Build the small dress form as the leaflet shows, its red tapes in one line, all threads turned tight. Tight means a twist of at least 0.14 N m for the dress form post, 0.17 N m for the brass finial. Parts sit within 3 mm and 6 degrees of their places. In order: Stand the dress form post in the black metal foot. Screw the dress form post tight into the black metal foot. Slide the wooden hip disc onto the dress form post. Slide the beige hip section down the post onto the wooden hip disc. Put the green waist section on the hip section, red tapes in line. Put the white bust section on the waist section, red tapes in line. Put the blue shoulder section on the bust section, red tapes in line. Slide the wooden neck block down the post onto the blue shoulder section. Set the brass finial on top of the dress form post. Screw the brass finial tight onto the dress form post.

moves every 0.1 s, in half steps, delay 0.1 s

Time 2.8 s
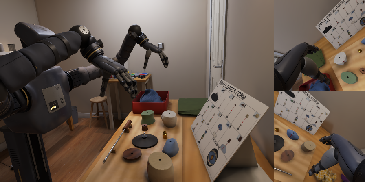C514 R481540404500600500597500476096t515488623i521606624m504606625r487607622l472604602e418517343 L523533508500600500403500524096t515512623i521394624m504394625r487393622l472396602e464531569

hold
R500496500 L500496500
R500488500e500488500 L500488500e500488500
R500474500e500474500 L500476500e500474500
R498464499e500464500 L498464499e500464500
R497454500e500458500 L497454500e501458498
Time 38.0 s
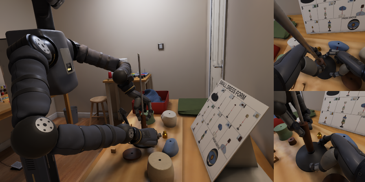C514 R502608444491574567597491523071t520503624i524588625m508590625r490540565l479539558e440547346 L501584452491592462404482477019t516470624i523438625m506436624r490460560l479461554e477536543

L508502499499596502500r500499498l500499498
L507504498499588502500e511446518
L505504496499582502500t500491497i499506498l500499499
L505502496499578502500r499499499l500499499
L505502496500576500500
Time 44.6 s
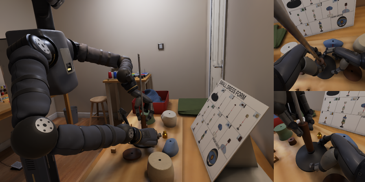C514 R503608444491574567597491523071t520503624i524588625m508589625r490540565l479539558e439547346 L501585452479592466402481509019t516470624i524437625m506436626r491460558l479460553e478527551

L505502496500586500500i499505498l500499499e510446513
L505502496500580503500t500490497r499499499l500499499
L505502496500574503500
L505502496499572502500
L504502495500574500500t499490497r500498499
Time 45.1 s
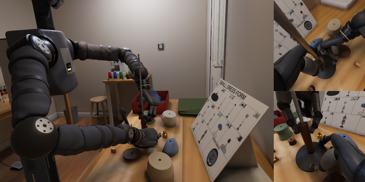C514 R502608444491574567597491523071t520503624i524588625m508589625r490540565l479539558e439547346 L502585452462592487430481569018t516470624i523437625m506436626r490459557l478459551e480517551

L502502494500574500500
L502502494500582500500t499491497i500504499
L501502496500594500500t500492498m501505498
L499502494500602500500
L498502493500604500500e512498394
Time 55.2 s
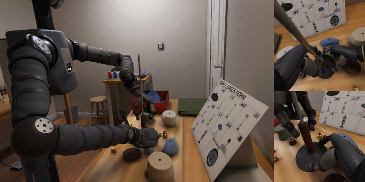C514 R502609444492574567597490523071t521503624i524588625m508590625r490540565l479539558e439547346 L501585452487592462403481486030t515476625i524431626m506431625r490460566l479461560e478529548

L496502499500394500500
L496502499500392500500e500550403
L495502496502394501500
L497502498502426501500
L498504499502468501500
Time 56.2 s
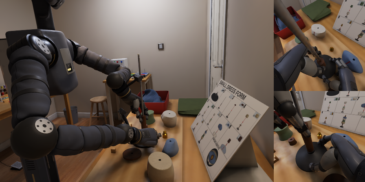C514 R502609444492574567597490523071t521503624i524588625m509590625r490540565l479539558e439547346 L501585452524591467454481413027t515474625i524433626m506431625r490460566l479461560e477542524

Lt500495500i500506500m500506500
Lt500499499i500502499m500502499
Lt501495498i499503498m500503498r500500499l500500499
Lt501490497i499505498m500504498r500500497l500500497
Lt501488497i499506498m500505498
L502500501r500500497l501500497
L505500504500532500500r500500497l501499497e508480533
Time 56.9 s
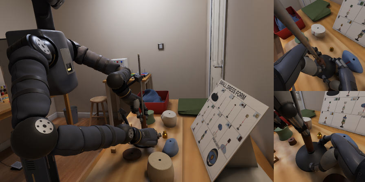C514 R502609444492574567597490523071t521503624i524588625m509590625r490540565l479539558e439547346 L501585452524592468454481413018t515469624i524437625m507435625r490460563l479461557e477542524

L508500506500576500500t501490497r500500497
L511502506500598500500r500500497l500500498e509450594
L510502503500604500500r500500497l500500498e504446595
L509502502500606503500e497448585
L510502500500606503500e495450571
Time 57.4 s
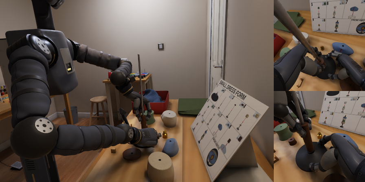C514 R502609444492574567597490523071t521503624i524588625m508590625r490540565l479539558e439547346 L501585452499592460410482460018t515470624i524438625m507436625r490460559l479460554e479532542

L508502499500600500500i499505499r500499498l500499499e499450549
L505502496500592500500e508442523
L505502496499584502500
L505502496499576502500r499498499l500499499
L505502496499572502500
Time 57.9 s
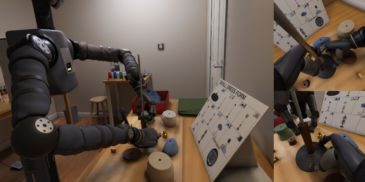C514 R502609444492574567597490523071t521503624i524588625m509590625r490540565l479539558e439547346 L501585452466592480417481553018t515469624i524437625m507435625r491460557l479459552e480516551

L504502495499570502500
L504502495500570500500
L502500494500576500500
L500502493500588500500
L500502493500598500500
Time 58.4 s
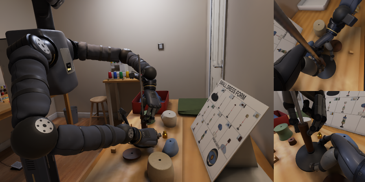C514 R502609444492574567597490523071t521503624i524588625m509590625r490540565l479539558e439547346 L502585452460592503463481591018t515469624i524437625m507435625r490458556l478458551e482519544

L498502493500604500500
L495502494500606500500
L494502495500606500500
L495500496500594500500
L498500499502554501500e496490442
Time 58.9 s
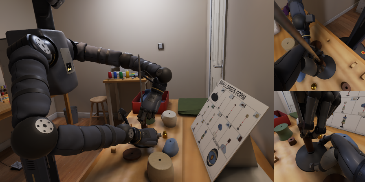C514 R503609444491574567597490523071t521503624i524588625m509589625r490540565l479539558e439547346 L501585452480592534554481582018t515470624i524438625m507436625r490458556l478458551e484523517

hold
L502500501501502498500
hold
hold
L502502501501502498500t500492498i499502499m500502499
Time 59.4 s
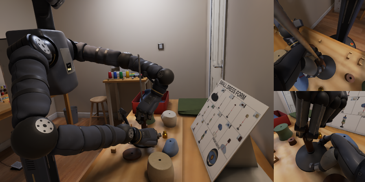C514 R503609444491574567597490523071t521503624i524588625m509589625r490540565l479539558e439547346 L501585451488592538572482567018t515471624i524439625m507436625r490458556l478458551e484522509

L502502501501506498500t500498500i500501500m500501500
L502500501501506498500t500501500i500499500m500499500
L502500501500506500500t500502500i500498500m500497500
L502502501500508500500t500503500i500496500m500496500
Lt500503500i500496500
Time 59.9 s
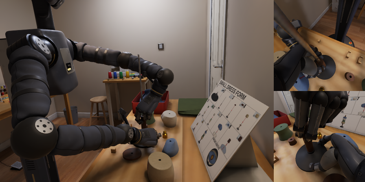C514 R502609444492574567597490523071t521503624i524588625m509590625r490540565l479539558e439547346 L501585451490592539575481563022t515473624i524437625m507435625r490458556l478458551e484522508

L503502500500494500500i500496500r500500501l500500501
L504502501500478500500i500497500m500499500r500501504
L506502502500444500500l501502505e505502556
L509500504500410500500r500501507l500501503
L510500507500396500500i500499500l501503504
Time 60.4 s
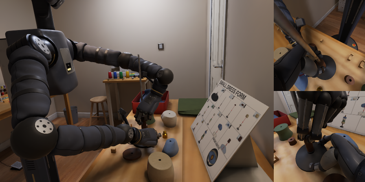C514 R502609444492574567597490523070t521504624i524588625m509590625r490540565l479539558e439547346 L501585451483592537562481576029t514476624i524432625m507432625r490459559l478459553e484522514

L508502509498394499500r500500504l501502503e493502612
L507500508498398499500m500499500r500500502l501501503e488490606
L504500508497402500500e486482592
L501502506499412502500r500500501e489476569
L501500506499422502500l500499501
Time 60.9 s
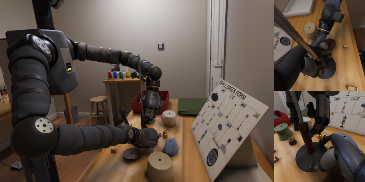C514 R502609444492574567597490523071t521503624i524588625m509590625r490540565l479539558e439547346 L502585452461592507472481594030t514476624i524431625m507431625r490460565l479462558e482521542

L502500504499426502500e490482540
L501502506500426500500e483518532
L499502504502424501500
L499502504500420500500
L500502503500416500500
